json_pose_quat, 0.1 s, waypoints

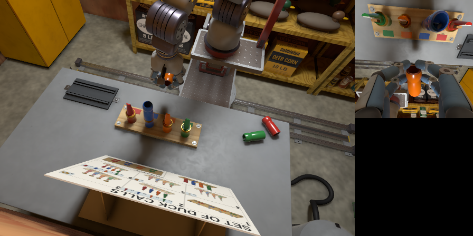R 713 -152 1027, -16 -2 -99, 10 -99 0, 8, tips 19 -14 144, 18 10 143, -18 22 147, -18 -23 147. Camera 1188 -26 1583, -52 -8 -85, -26 96 6
{"arm": {"position": [0.713, -0.152, 1.027], "rotation": [0.006, 0.995, 0.050, -0.082], "gripper": 0.008, "thumb": [0.019, -0.014, 0.144], "index": [0.018, 0.010, 0.143], "middle": [-0.018, 0.022, 0.147], "ring": [-0.018, -0.023, 0.147]}}

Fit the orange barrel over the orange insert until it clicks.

{"arm": {"position": [0.722, -0.148, 1.032], "rotation": [0.016, 0.958, 0.265, -0.109], "index": [0.018, 0.009, 0.143], "middle": [-0.018, 0.009, 0.143], "ring": [-0.018, -0.010, 0.143]}}
